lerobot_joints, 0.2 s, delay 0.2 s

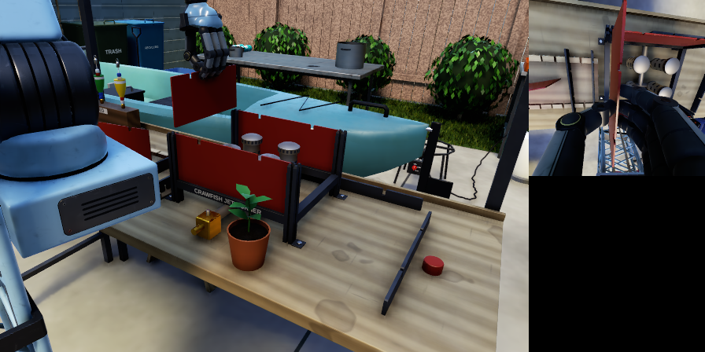R joints -84 38 -71 108 30 62 79, 571 280 356, 3 -16 -99, 23 -96 16, 0, tips 0 -12 175, 30 9 177, 0 9 178, -30 9 178. Torso joints 670. Base. Camera -96 -614 544, 65 63 -42, 71 -71 3
{"j1.pos": -84.2, "j2.pos": 37.6, "j3.pos": -70.8, "j4.pos": 108.0, "j5.pos": 29.7, "j6.pos": 62.4, "j7.pos": 78.9, "grip.pos": 0, "thumb_x.pos": 0.0, "thumb_y.pos": -11.7, "thumb_z.pos": 175.1, "index_x.pos": 30.3, "index_y.pos": 9.3, "index_z.pos": 177.4, "middle_x.pos": 0.0, "middle_y.pos": 8.8, "middle_z.pos": 177.9, "ring_x.pos": -30.3, "ring_y.pos": 8.7, "ring_z.pos": 177.6, "t1.pos": 669.6, "forward.pos": 0.0, "left.pos": 0.0, "turn_left.pos": 0.0}

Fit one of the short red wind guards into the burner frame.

{"j1.pos": -83.9, "j2.pos": 37.3, "j3.pos": -70.2, "j4.pos": 108.7, "j5.pos": 30.2, "j6.pos": 61.3, "j7.pos": 78.1, "grip.pos": 0, "thumb_x.pos": 0.0, "thumb_y.pos": 15.8, "thumb_z.pos": 159.4, "index_x.pos": 30.3, "index_y.pos": -4.5, "index_z.pos": 171.1, "middle_x.pos": 0.0, "middle_y.pos": -7.0, "middle_z.pos": 170.6, "ring_x.pos": -30.3, "ring_y.pos": -5.8, "ring_z.pos": 171.0, "t1.pos": 669.6, "forward.pos": 0.0, "left.pos": 0.0, "turn_left.pos": 0.0}
